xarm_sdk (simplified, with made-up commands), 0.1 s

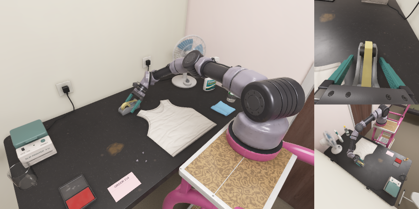R 957 -59 21, 4 75 -66, 100 -5 0, 80. Camera 133 478 766, 58 -56 -59, -69 -72 1
arm.set_servo_cartesian([957.0, -58.5, 20.9, -179.6, -48.5, 86.7])
arm.set_gripper_position(850)

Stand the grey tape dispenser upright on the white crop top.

arm.set_servo_cartesian([956.7, -58.4, 20.4, -179.6, -48.5, 86.7])
arm.set_gripper_position(425)
